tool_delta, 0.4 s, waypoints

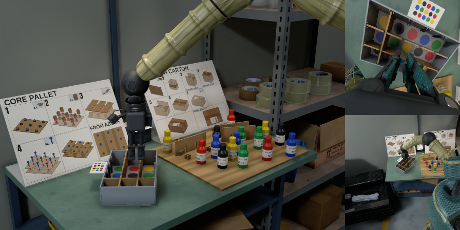R -117 551 1214, -2 100 1, -10 -1 100, 14. Base. Camera 670, 0 33 94, 100 0 0

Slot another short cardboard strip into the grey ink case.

R405616489501499455500 B500500500
